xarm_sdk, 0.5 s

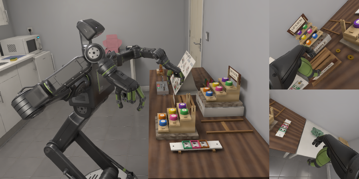R 401 -400 334, 0 1 -100, 100 -1 0, 57, tips 15 11 124, 24 82 125, 6 83 125, -10 40 66, -22 39 60. L 453 324 173, 3 0 -100, -100 -4 -3, 56, tips 15 -11 125, 24 -82 126, 6 -82 125, -10 -40 66, -21 -39 60. Base. Camera 670 -1087 671, -32 88 -35, 95 31 -7
right.set_servo_cartesian([400.5, -399.9, 334.2, 179.9, -0.3, 89.2])
right.set_gripper_position(501)
right.move_thumb(14.7, 11.0, 124.2)
right.move_index(24.0, 82.4, 125.5)
right.move_middle(6.1, 82.6, 125.2)
right.move_ring(-10.3, 40.2, 65.9)
right.move_little(-21.7, 39.4, 59.6)
left.set_servo_cartesian([453.5, 324.1, 173.2, -178.4, -0.2, -88.0])
left.set_gripper_position(498)
left.move_thumb(15.1, -11.2, 124.5)
left.move_index(23.6, -82.3, 125.7)
left.move_middle(6.2, -82.4, 125.2)
left.move_ring(-9.7, -40.0, 65.7)
left.move_little(-21.5, -38.9, 59.6)
base.move(0.0, 0.0, 0.0)

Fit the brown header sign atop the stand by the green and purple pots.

right.set_servo_cartesian([400.6, -400.0, 334.2, 179.9, -0.3, 89.2])
right.set_gripper_position(502)
right.move_thumb(14.8, 11.1, 124.3)
right.move_index(24.0, 83.1, 125.3)
right.move_middle(6.0, 83.1, 125.2)
right.move_ring(-10.3, 40.1, 65.8)
right.move_little(-20.9, 39.5, 59.0)
left.set_servo_cartesian([443.5, 355.6, 101.3, -178.5, -0.4, -76.8])
left.set_gripper_position(499)
left.move_thumb(15.3, -10.7, 124.5)
left.move_index(23.6, -82.9, 125.4)
left.move_middle(6.2, -82.5, 125.1)
left.move_ring(-9.8, -40.4, 65.5)
left.move_little(-21.3, -38.9, 59.0)
